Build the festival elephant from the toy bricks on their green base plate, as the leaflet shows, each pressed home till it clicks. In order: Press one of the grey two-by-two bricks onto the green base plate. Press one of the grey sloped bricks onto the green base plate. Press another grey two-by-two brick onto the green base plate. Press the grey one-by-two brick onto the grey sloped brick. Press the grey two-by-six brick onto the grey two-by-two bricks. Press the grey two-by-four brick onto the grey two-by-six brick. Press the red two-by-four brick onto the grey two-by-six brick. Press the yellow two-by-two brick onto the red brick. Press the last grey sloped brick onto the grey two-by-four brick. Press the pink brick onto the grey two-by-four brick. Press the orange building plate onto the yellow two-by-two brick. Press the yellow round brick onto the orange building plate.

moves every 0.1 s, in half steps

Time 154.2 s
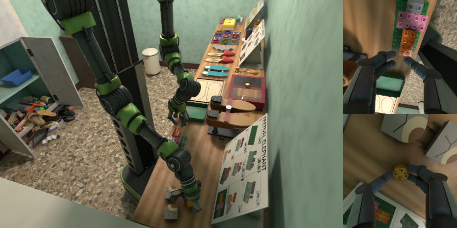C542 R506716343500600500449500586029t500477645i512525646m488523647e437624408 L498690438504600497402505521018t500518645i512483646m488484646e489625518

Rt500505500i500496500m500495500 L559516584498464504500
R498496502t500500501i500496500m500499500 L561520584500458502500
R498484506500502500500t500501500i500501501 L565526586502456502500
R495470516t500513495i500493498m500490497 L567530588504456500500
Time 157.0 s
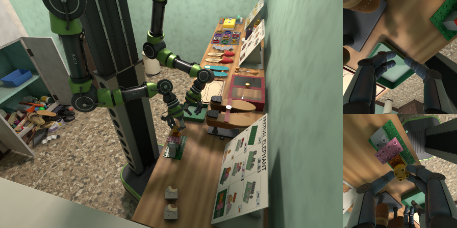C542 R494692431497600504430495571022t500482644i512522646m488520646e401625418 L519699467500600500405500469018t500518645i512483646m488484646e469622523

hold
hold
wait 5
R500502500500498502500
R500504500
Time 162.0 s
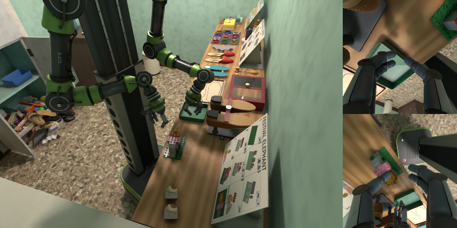C542 R473677427496600503429495570036t500473645i512526647m488526647e381618411 L519699467500600500405500469018t500518645i512483646m488484646e469622523

done
